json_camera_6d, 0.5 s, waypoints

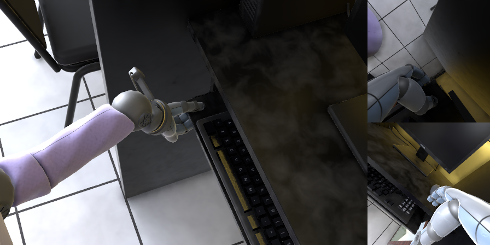R 155 266 698, -3 51 86, 93 -29 20, 83, tips 17 -11 104, 26 92 107, 7 92 107. L 25 -22 1088, 84 -27 47, 25 -59 -77, 10, tips 17 -25 105, 26 -51 106, 7 -51 106. Camera 918, 3 -50 -86
{"right": {"position": [0.155, 0.266, 0.698], "rotation": [-0.357, -0.811, 0.463, 0.934, -0.294, 0.205], "gripper": 0.083, "thumb": [0.017, -0.011, 0.104], "index": [0.026, 0.092, 0.107], "middle": [0.007, 0.092, 0.107]}, "left": {"position": [0.025, -0.022, 1.088], "rotation": [-0.485, -0.762, 0.429, 0.247, -0.590, -0.769], "gripper": 0.010, "thumb": [0.017, -0.025, 0.105], "index": [0.026, -0.051, 0.106], "middle": [0.007, -0.051, 0.106]}}

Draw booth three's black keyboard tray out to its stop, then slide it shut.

{"right": {"position": [0.155, 0.267, 0.698], "rotation": [-0.357, -0.811, 0.463, 0.934, -0.294, 0.204], "gripper": 0.083, "thumb": [0.017, -0.011, 0.104], "index": [0.026, 0.092, 0.107], "middle": [0.007, 0.092, 0.107]}, "left": {"position": [0.069, -0.034, 1.098], "rotation": [-0.484, -0.762, 0.429, 0.252, -0.592, -0.766], "gripper": 0.000, "thumb": [0.020, -0.053, 0.094], "index": [0.026, -0.033, 0.096], "middle": [0.007, -0.041, 0.101]}}
